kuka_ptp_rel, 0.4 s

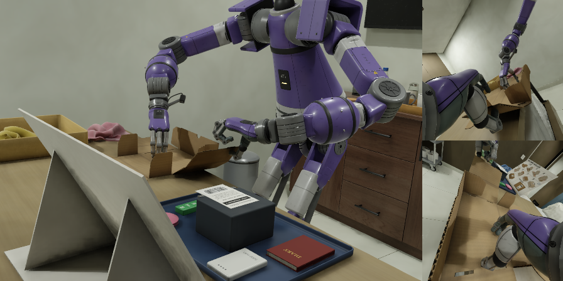R joints 87 42 -95 94 74 -33 -9, 488 -73 17, 1 0 -100, 48 88 1, 65, tips 15 6 124, 21 87 125, 4 85 125, -12 88 122. L joints 30 55 -23 94 132 -49 -90, 447 195 92, 25 -57 -79, -31 72 -62, 26, tips 16 -18 107, 16 -75 107, 7 -43 74, -10 -40 66. Torso joints 460. Base. Camera 1157 1148 417, -56 -79 -25, -82 57 4

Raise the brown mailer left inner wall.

R: PTP_REL {A1 0.02, A2 0.00, A3 0.01, A4 0.00, A5 0.05, A6 -0.01, A7 -0.05}
R: GRIP(63.9)
L: PTP_REL {A1 13.37, A2 -0.38, A3 -11.60, A4 8.41, A5 -14.47, A6 9.14, A7 20.99}
L: GRIP(26.3)
